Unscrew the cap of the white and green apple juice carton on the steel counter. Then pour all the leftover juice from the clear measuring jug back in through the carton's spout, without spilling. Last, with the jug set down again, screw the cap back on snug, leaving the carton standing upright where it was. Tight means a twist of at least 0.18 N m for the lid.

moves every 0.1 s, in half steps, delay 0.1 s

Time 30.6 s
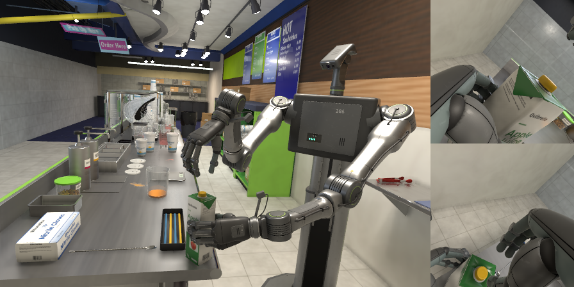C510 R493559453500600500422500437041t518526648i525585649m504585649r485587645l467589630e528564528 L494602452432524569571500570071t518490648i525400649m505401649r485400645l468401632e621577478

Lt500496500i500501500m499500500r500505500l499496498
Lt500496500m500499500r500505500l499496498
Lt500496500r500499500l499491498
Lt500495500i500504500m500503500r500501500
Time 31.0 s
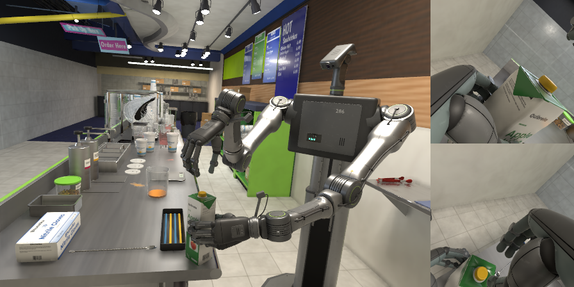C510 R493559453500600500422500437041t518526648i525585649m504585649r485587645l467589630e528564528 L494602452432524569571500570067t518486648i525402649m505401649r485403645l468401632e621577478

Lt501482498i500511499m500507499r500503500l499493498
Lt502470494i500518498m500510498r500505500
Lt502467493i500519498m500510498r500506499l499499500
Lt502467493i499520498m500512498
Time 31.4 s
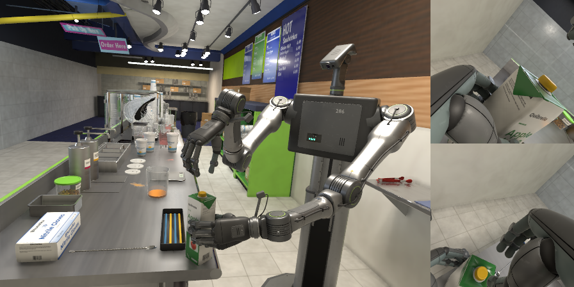C510 R493559453500600500422500437041t518526648i525585649m504585649r485587645l467589630e528564528 L494602452432524569571500570062t518483648i525403649m505403649r485403645l468396631e621577478

Lt502467493r500506499
hold
Li500520497
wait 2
R504500500500504500500
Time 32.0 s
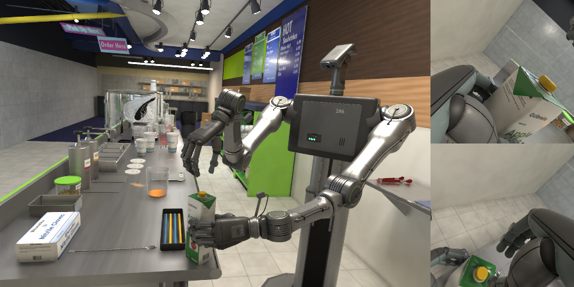C510 R493559453500600500422500437041t518526648i525585649m504585649r485587645l467589630e528564528 L494602452432524569571500570061t518483648i525404649m504403649r485403644l467394630e621577478

R504504500500510500500
R504510500500518500500
R504516502500524500500
R504524502499532502500
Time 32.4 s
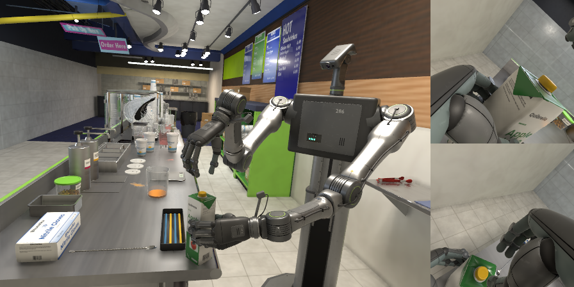C510 R493559453500600500420500441041t518526648i525585649m504585649r485587645l467589630e529565528 L494602452432524569571500570061t518483648i525404649m504403649r485403644l467394630e621577478

R502528501499540502500
R504530502499544502500
R504530502500544500500
R504532502500540500500
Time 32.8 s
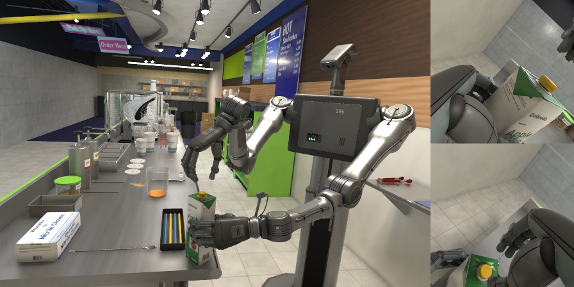C510 R493564453500600500409500458041t518526648i525585649m504585649r485587645l467589630e534567526 L494602452432524569571500570061t518483648i525404649m504403649r485403644l467394630e621577478

R504534502500536500500
R504532502502530501500
R504530502501522503500
R504524502501514503500
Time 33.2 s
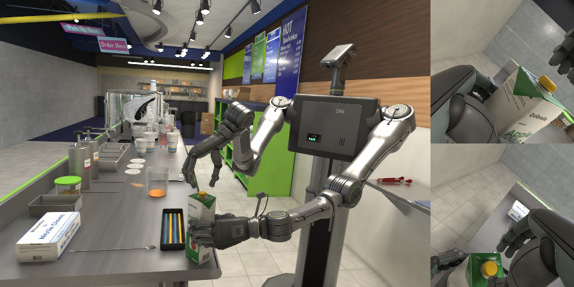C510 R493570453501600500402500479041t518526648i525585649m504585649r485587645l467589630e538568524 L494602452432524569571500570061t518483648i525404649m504403649r485403644l467394630e621577478

R504518502
hold
hold
R503498499500500500500
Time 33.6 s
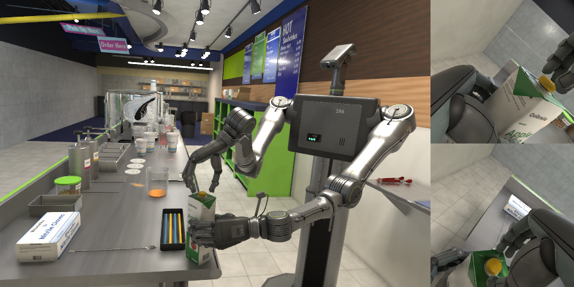C510 R493574453500600500401500485041t518526648i525585649m504585649r485587645l467589630e540570524 L494602452432524569571500570061t518483648i525404649m504403649r485403644l467394630e621577478

hold
hold
hold
hold
